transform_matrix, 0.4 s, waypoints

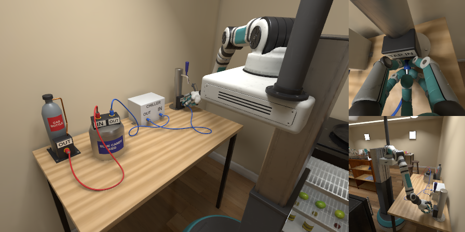R 678 -340 49, 69 26 -67, -57 -37 -73, 21, tips 0 -21 147, 20 -7 147, 6 11 145, 13 -17 93, -10 -1 144. Base. Camera -162 668 606, 61 -65 -45, -71 -70 5
matrix: 0.441 -0.573 0.691 0.678 -0.891 -0.373 0.258 -0.340 0.110 -0.730 -0.675 0.049; gripper: 0.021; thumb: 0.000 -0.021 0.147; index: 0.020 -0.007 0.147; middle: 0.006 0.011 0.145; ring: 0.013 -0.017 0.093; little: -0.010 -0.001 0.144
base: 0.000 0.000 0.000

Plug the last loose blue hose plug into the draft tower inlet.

matrix: 0.441 -0.568 0.695 0.672 -0.890 -0.374 0.259 -0.338 0.112 -0.733 -0.671 0.047; gripper: 0.005; thumb: 0.000 -0.020 0.147; index: 0.020 -0.006 0.147; middle: -0.004 0.001 0.137; ring: 0.012 -0.017 0.094; little: 0.000 0.006 0.137
